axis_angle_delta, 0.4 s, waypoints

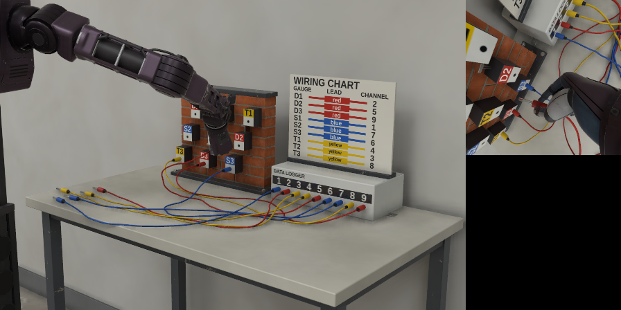R 519 -404 153, 68 62 -39, 5 -57 -82, 3, tips 12 27 104, 13 48 105, 6 37 53, -9 36 47, -18 35 42. Base. Camera -1294 -1157 561, 91 35 -22, 36 -93 0

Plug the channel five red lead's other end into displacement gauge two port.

position: 1.8 -2.5 -0.8; rotation: 0.59 0.28 -0.75 17.6; gripper: 0.0; thumb: 0.1 1.3 -0.4; index: 0.2 -1.1 -0.5; middle: 0.0 0.0 0.0; ring: 0.0 0.0 0.0; little: 0.0 0.0 0.0
base: 0.0 0.0 0.0
